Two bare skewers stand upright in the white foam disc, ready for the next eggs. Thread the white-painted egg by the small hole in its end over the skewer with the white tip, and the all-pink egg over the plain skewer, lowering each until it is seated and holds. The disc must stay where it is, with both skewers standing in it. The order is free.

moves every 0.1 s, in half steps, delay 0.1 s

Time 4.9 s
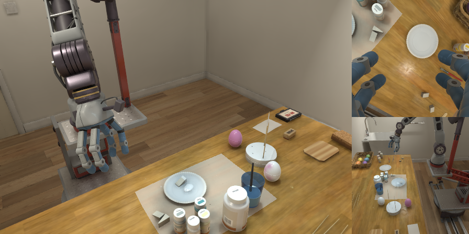C530 R454605376521592465470472409077t518452647i518545647m482545647r482455647e409494469

R624522492481496493500t500506499i500484498m500484498r500516498
R625518498481494488500t500499500i500499500m500499500r500501500
R623512506483494485500t500502500i500501500m500501500
R623514515487492482500t500502500r500494500
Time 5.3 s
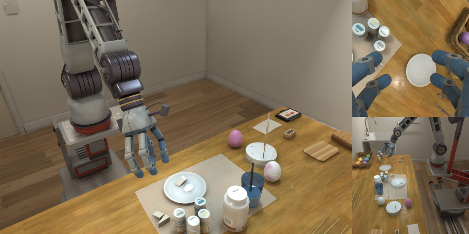C530 R481609375528585455471463412070t518454647i518540647m482540647r482460647e420498464

R623512523489492478500
R620512529491490477500
R617512539496488478500
R614514546500488475500
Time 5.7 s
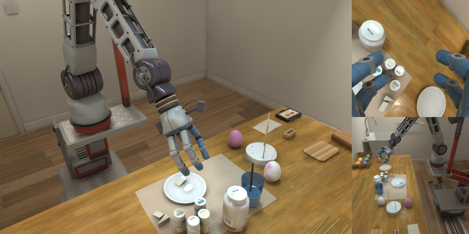C530 R508611381544577453472462412069t518457647i518542647m482542647r482457646e430501461

R612516554502488474500
R609518559506486476500
R605520566509484478500
R601522571512484477500
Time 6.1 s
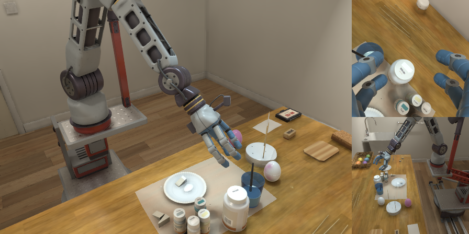C530 R533615394561569461475470408069t518457647i518542647m482542647r482457646e441506461

R595526574514484478500
R591532577517484480500
R587538579519484481500
R584544577521484482500
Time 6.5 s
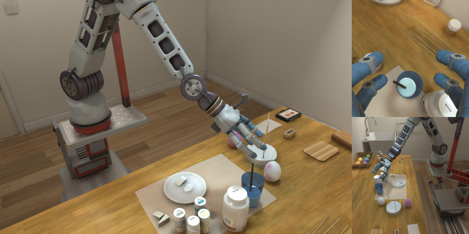C530 R553622412574563477483485403069t518457647i518542647m482542647r482457646e453512460

R578554570521484486500
R572560560519486490500
R556558540513492493500
R539548520506496497500
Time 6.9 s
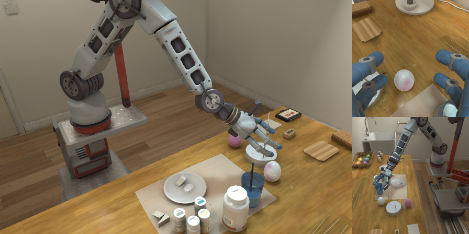C530 R569634425581559492492499400069t518457647i518542647m482542647r482457646e466523458

R520528506
R506510501501500498500
hold
hold
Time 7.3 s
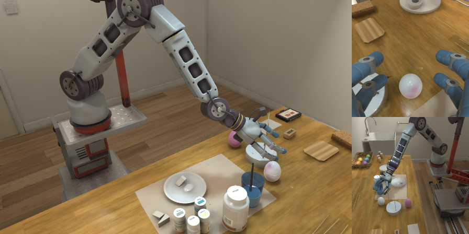C530 R572637426581558494492500400069t518457647i518542647m482542647r482457646e469527458

hold
hold
R499498497
hold
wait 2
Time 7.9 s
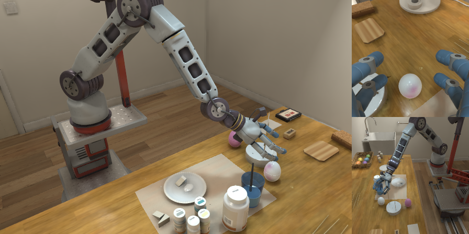C530 R571637426581558494492500400069t518457647i518542647m482542647r482457646e469526458

R500520500t500501500i500498500m500498500r500502500
R500540500t500506500i500492500m500492500r500508500
R500556500t500501500i500499500m500499500r500501500
R499560502500498500500t500501500
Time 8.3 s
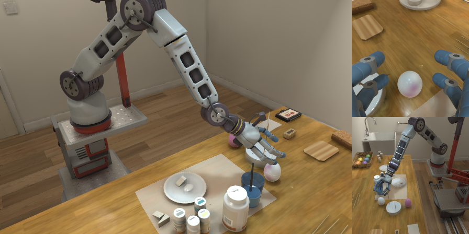C530 R571644426581558494492500400062t518460647i518538647m482538647r482462646e472531456

R499564502t500499500
R500562500t500502500i500499500m500499500r500501500
R502560501t500504500i500493500m500493500r500506500
R504556500t500501500i500499500m500499500r500501500
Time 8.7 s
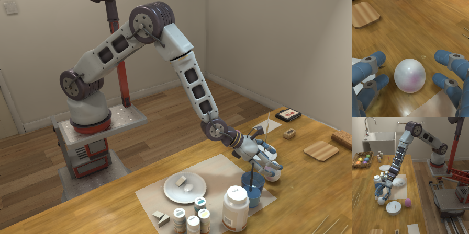C530 R572658426581558494493500400061t518461647i518539647m482539647r482461646e478540453

R504544500t500503500i500497500m500497500r500503500
R504532500500498500500t500505500i500495500m500495500r500505500
R504516500i500495500m500495500r500505500
Rt500505500i500495500m500495500r500505500
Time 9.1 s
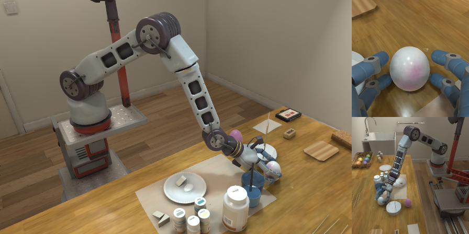C530 R573665426581558495494500400052t518466647i518534647m482534647r482466646e481546451

Rt500505500i500495500m500495500r500505500
Rt500505500i500495500m500495500r500505500
Rt500501500i500499500m500499500r500501500
Rt500507498i500489497m500489497r500510498
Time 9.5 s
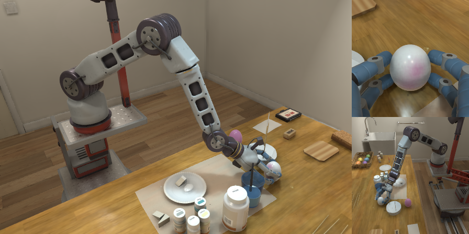C530 R573665426581558495494500400046t518469647i518531647m482532647r482468647e481546451

Rt500513496i500480494m500479494r500519495
Rt500518494i500473491m500473491r500526492
Rt500517495i500475492
hold
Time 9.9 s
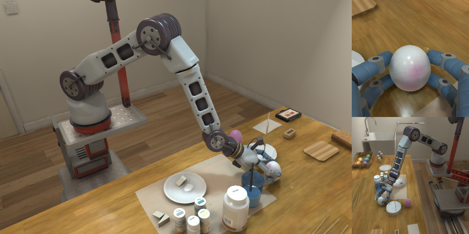C530 R573665426581558495494500400042t519471646i518529646m482530646r482469646e481546451

R500496500
R501474503
R501448507
R502418505
R500398500
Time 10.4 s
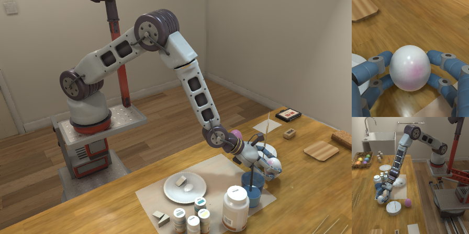C530 R573657427581558495494500400042t519471646i518529646m482530646r482469646e477538454

R498388495
R503388490500502500500
R521392495497506494500
R538400504494510486500
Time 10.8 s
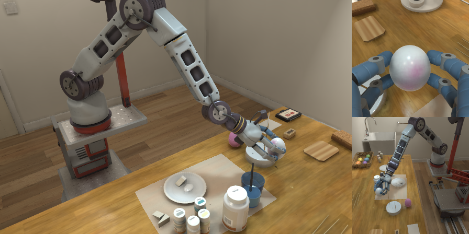C530 R573633425582557494493500400042t519471646i518529646m482530646r482469646e467524459

R552408518491518482500
R555414529490522481500
R546426537490524484500
R534440538493526487500
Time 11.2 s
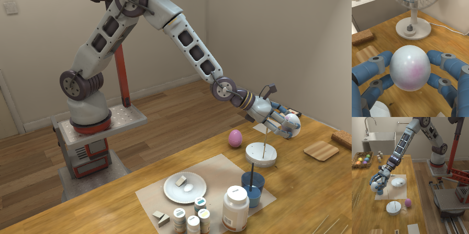C530 R584614430586546479479495402042t519471646i518529646m482530646r482469646e466519469

R526448541495528493500
R515466549500526500500
R506480557506524505500
R501488564507522508500
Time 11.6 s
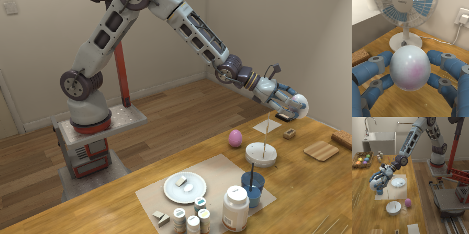C530 R589604439582543463461494408042t519471646i518529646m482530646r482469646e466517480

R493502578511518513500
R488516588516514517500
R489522582516510517500
R490526562513506514500
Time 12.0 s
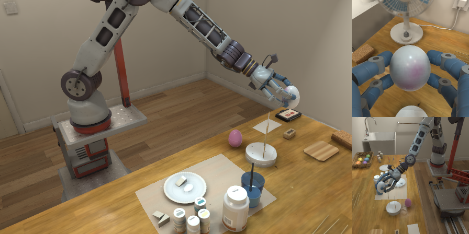C530 R587605456573554457451498413042t519471646i518529646m482530646r482469646e466515490

R493518535
hold
R500502500502500501500
hold
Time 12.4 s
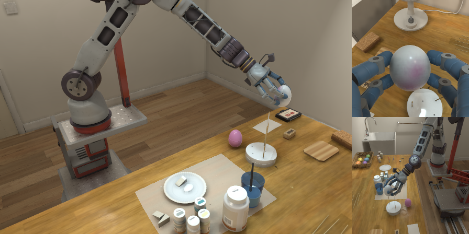C530 R586608462569559458449499414042t519471646i518529646m482530646r482469646e466516492

hold
R483502507
R468504513
R464510517501500498500
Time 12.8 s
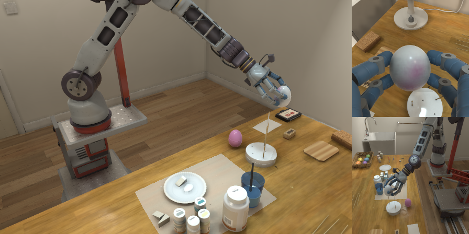C530 R584609463569559459449500414042t519471646i518529646m482530646r482469646e464514492

R468522517503500499500
R478524511i501476493m501475492r501526492
R488522505
hold
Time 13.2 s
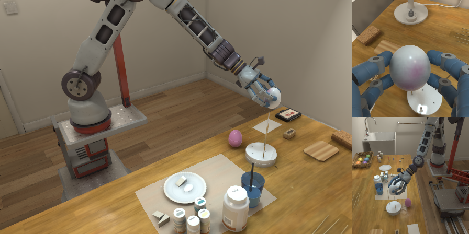C530 R578613466570559460449501414042t519471646i518529646m482530646r482469646e463513493

hold
R501500498
hold
hold
hold
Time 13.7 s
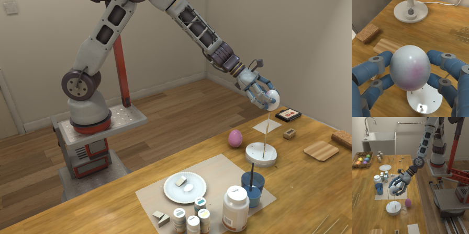C530 R578614466570559460449501414042t519471646i518529646m482530646r482469646e464514493

R501502498
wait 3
R499502502
R499502502498500499500
hold
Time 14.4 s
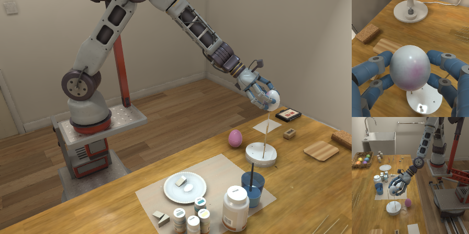C530 R578614466570559460449501414042t519471646i518529646m482530646r482469646e464514493

hold
R500502500497500501500
Ri501477493m501475492r501526491
Ri501477493m501475492r501526491
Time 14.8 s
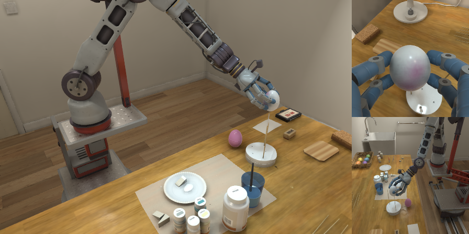C530 R578615466570559459449499414042t519471646i518529646m482530646r482469646e464514493

Ri501477493m501475492r501526491
Ri501476493m501475492r501526492
Ri501476493m501475492r501525492
Ri501476493m501475493r501526492
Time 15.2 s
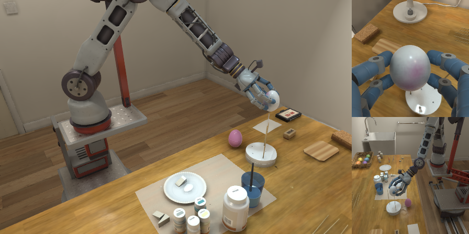C530 R578615466570559459449499414042t519471646i518529646m482530646r482469646e464514493

R500498500i501476493m501475493r501526492
R500494500i501476493m501475493r501526492
Ri501476493m501475492r501525492
R500498500503500499500i501476493m501475492r501525492
Ri501476493m501475492r501526492
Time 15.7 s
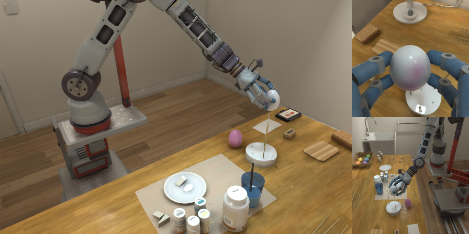C530 R578614466570559459449499414042t519471646i518529646m482530646r482470646e464514493

R501502498502500501500i501476493m501475492r501526492
Ri501476493m501475492r501526492
Ri502476493m501475492r501526492
Ri502476493m502475492r502526492
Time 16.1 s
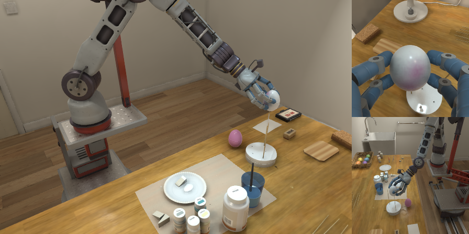C530 R578614466570559459449500414042t519471646i518529646m482530646r482470646e464514493

Ri502476493m502475492r502526492
Ri502476493m502475492r502526492
R499500502i502476493m502475492r502526492
R499502502499500502500i502476493m502475492r502526492
Ri502476493m502475492r502526492
Ri502476493m502475492r502526492
Ri502476493m502475492r502526492
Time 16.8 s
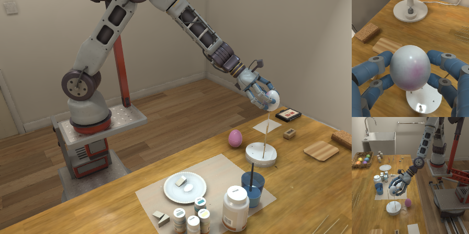C530 R578614466569560459449500414042t519471646i518529646m482530646r482470646e464514493

Ri502476493m502475492r502526492
Ri502476493m502475492r502526492
R500504500i502476493m502475492r502526492
R500508500i502476493m502475492r502526492
R500508500i502476493m502475492r502526492
Ri502476493m502475492r502526492
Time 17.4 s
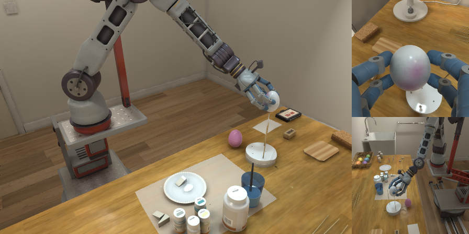C530 R578615466569560459449500414042t519471646i518529646m482530646r482470646e464514493

Ri502476493m502475492r502526492
Rt499516496i502476493m502475492r502526492
R500502500i502476493m502475492r502526492
R500498500i502476493m502475492r502526491
R500492500i502476493m502475492r502526491
Ri502476493m502475492r502526491
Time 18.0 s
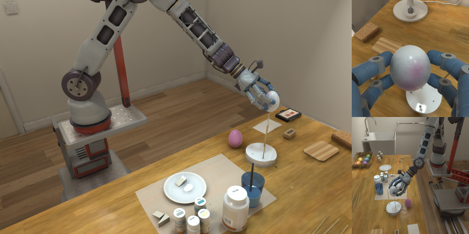C530 R578615466569560459449500414042t518471646i518529646m482530646r482470646e464514493

R500498500499500497500i502476493m502474492r502525491
Ri502476493m502474492r502525491
Ri502476493m502474492r502525492
Ri502476493m502474492r502525492
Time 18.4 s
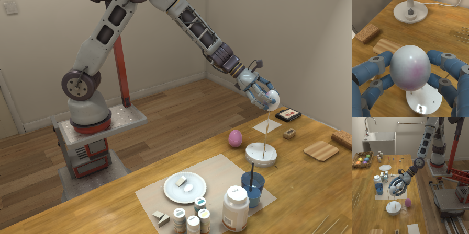C530 R578614466570559459449500414042t518471646i518529646m482530646r482470646e464514493

Ri502476493m502474492r502525492
Ri502476493m502474492r502525492
R500504500i502476493m502474492r502525492
R500508500i502476493m502474492r502525492
Ri502476493m502474492r502525492
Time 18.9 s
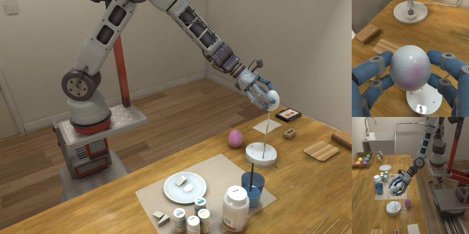C530 R578615466570559459449500414042t518471646i518529646m482530646r482470646e464514493

Ri502476493m502475492r502525492
Ri502476493m502475492r502525492
Ri502476493m502474492r502525492
Ri502476493m502474492r502525492
R500498500i502476493m502474492r502525492
R500494500i502476493m502475492r502525492
Ri502476493m502474492r502525492
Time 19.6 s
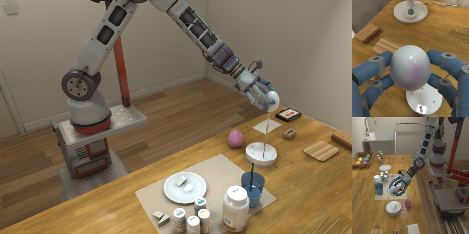C530 R578615466570559459449500414042t518471646i518529646m482530646r482470646e464514493

Ri502476493m502474492r502525492
R500500500498502499500i502476493m502474492r502525492
Ri502476493m502474492r502525492
R500500500500500500500i502476493m502474492r502525492
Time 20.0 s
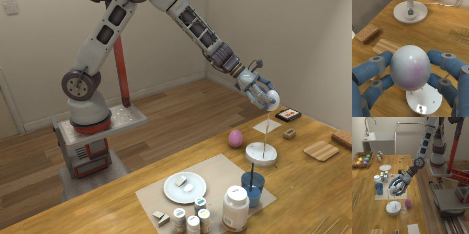C530 R578614466570558458449499414042t518471646i518529646m482530646r482470646e464514494

Ri502476493m502474492r502525492
Ri502476493m502474492r502525492
Ri502476493m502474492r502525492
R500502500i502476493m502474492r502525492
R500502500503500499500i502476493m502474492r502525492
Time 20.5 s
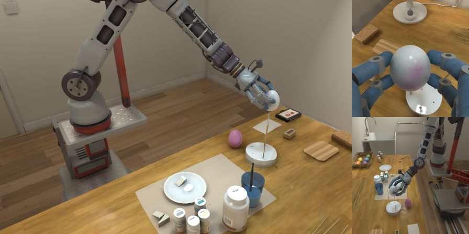C530 R578614466570558458449500414042t518471646i518529646m482530646r482470646e464514493

Ri502476493m502474492r502525492
Ri502476493m502474492r502525492
Ri502476493m502474492r502525492
Ri502476493m502474492r502525492
Ri502476493m502474492r502525492
R500504500i502476493m502474492r502525492
R500506500i502476493m502474492r502525492
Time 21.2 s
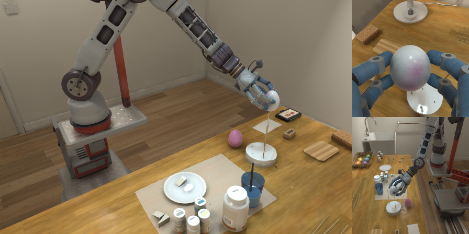C530 R578615466570559459449501414042t518471646i518529646m482530646r482470646e464514493

Ri502476493m502474492r502525492
Ri502476493m502474492r502525492
Ri502476493m502474492r502525492
Ri502476493m502474492r502525492
Ri502476493m502474492r502525492
R500496500i502476493m502474492r502525492
R500492500i502476493m502474492r502525492
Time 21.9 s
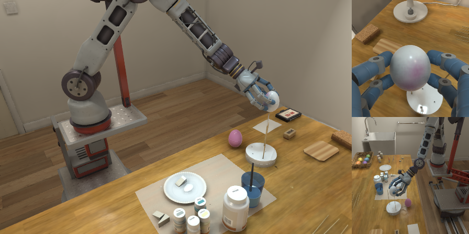C530 R578615466570559459449501414042t518471646i518529646m482530646r482470646e464514493

Ri502476493m502474492r502525492
R503500499497500501500i502476493m502474492r502525492
Ri502476493m502474492r502525492
Ri502476493m502474492r502525492
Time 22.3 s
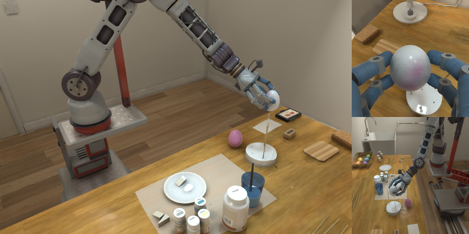C530 R578615466570558458449500414042t518471646i518529646m482530646r482470646e464514493

Ri502476493m502474492r502525492
Ri502476493m502474492r502525492
Ri502476493m502474492r502525492
Ri502476493m502474492r502525492
R500500500501500503500i502476493m502474492r502525492
Ri502476493m502474492r502525492
R500500500502500501500i502476493m502474492r502525492
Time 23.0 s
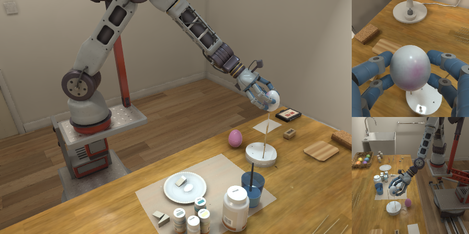C530 R578615466569559459449499414042t518471646i518529646m482530646r482470646e464514493

Ri502476493m502474492r502525492
Ri502476493m502474492r502525492
Ri502476493m502474492r502525492
Ri502476493m502474492r502525492
Ri502476493m502474492r502525492
R500504500i502476493m502474492r502525492
R500508500i502476493m502474492r502525492
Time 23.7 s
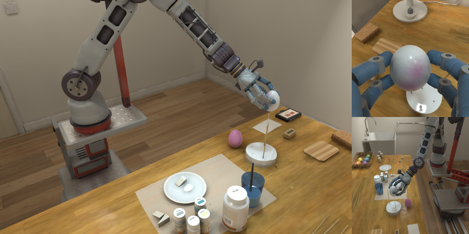C530 R578615466569560459449500414042t518471646i518529646m482530646r482470646e464514493

Ri502476493m502474492r502525492
R500504500i502476493m502474492r502525492
Ri502476493m502474492r502525492
Ri502476493m502474492r502525492
R500502500i502476493m502474492r502525492
R500498500i502476493m502474492r502525492
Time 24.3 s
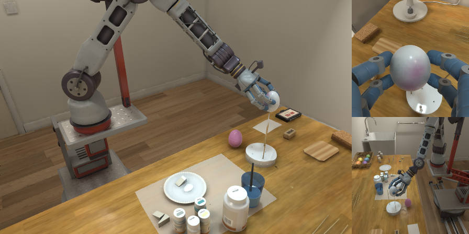C530 R578615466569559459449500414042t518471646i518529646m482530646r482470646e465514493

R500492500i502476493m502474492r502525492
Ri502476493m502474492r502525492
R500498500i502476493m502474492r502525492
R500502500498500499500i502476493m502474492r502525492
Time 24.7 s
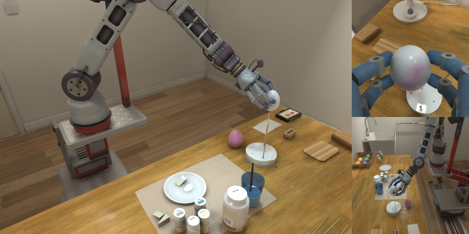C530 R578614466569560459449500414042t518471646i518529646m482530646r482470646e464514493

Ri502476493m502474492r502525492
Ri502476493m502474492r502525492
Ri502477493m502474492r502525492
Ri502477493m502474492r502525492
R500500500502500501500i502476493m502474492r502525492
R500502500i502476493m502474492r502525492
